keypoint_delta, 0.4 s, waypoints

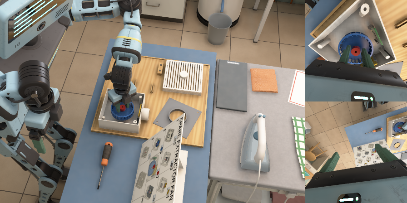R -242 905 582, 0 100 0, 21 0 98, 110. L -76 1368 1006, -1 100 0, 83 0 56, 34. Base. Camera 1434, 3 80 60, 100 -4 0

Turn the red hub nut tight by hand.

R500500500 L500499500458499523542499476 B500500500
